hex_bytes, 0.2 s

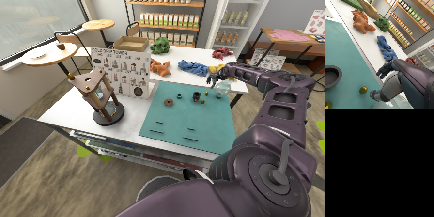R 318 475 577, 0 100 0, -13 0 99, 37, tips 12 15 104, 20 64 105, 5 65 105, -8 34 56, -18 33 50. Base. Head -28 52. Camera 1396, 0 78 62, 100 0 0

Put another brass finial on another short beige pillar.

8017F68B280080080089E800800800800800800800800800800800800800800800800800800800800
